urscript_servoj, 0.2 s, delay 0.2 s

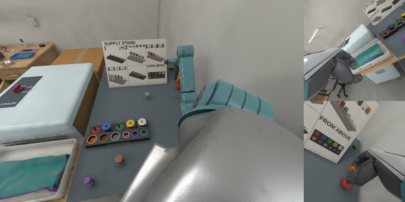R joints 17 33 56 99 4 -96 10, 307 -700 99, 0 1 -100, 39 -92 -1, 37, tips 15 21 124, 21 74 126, 4 73 125. L joints 83 82 -89 140 49 -38 40, 418 218 147, 20 -14 -97, -80 55 -25, 32, tips 15 -23 124, 21 -70 125, 4 -70 125. Torso joints 307. Base. Head -59 46. Camera 110 -69 523, 36 -60 -72, -86 -51 0
servoj([0.3040, 0.5733, 0.9763, 1.7267, 0.0655, -1.6683, 0.1744]) # right
rq_move(156) # right
set_thumb([0.015, 0.021, 0.124]) # right
set_index([0.021, 0.074, 0.126]) # right
set_middle([0.004, 0.073, 0.125]) # right
servoj([1.4555, 1.4291, -1.5548, 2.4356, 0.8470, -0.6713, 0.6997]) # left
rq_move(171) # left
set_thumb([0.015, -0.023, 0.124]) # left
set_index([0.021, -0.070, 0.125]) # left
set_middle([0.004, -0.070, 0.125]) # left
set_torso([0.307])
set_base([0.000, 0.000, 0.0000])
set_head([-1.0301, 0.8005])

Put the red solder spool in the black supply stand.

servoj([0.2561, 0.5339, 1.0324, 1.7480, 0.0632, -1.6379, 0.1695]) # right
rq_move(103) # right
set_thumb([0.015, 0.010, 0.124]) # right
set_index([0.021, 0.083, 0.125]) # right
set_middle([0.004, 0.083, 0.125]) # right
set_index([0.021, -0.071, 0.125]) # left
set_base([0.000, 0.000, -0.0003])
set_head([-1.0284, 0.8006])
